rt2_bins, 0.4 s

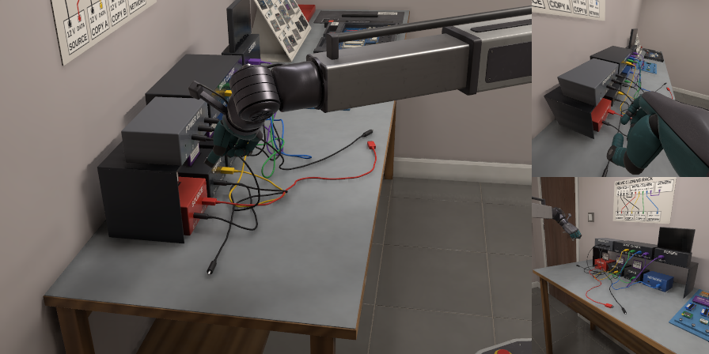R 699 409 222, 48 13 -87, 19 -98 -4, 5, tips 18 31 104, 18 65 105, 7 36 86, -8 32 78, -18 32 70. Base. Camera 118 1414 777, 38 -80 -46, -91 -41 -4

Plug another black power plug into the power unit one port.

0 128 127 128 128 128 128 242 128 128 128 128 128 128 128 128 128 128 128 128 128 128 128 123 149 128
